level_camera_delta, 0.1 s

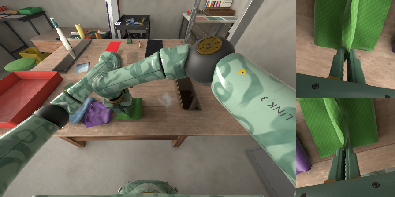R -114 431 278, 11 99 13, 99 -11 0, 4. L -120 429 385, 14 99 1, -99 14 0, 8. Base. Head 0 50. Camera 497, 0 77 64, 100 0 0

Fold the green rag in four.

R488509498501500498497 L488509499500500499499 B500500500
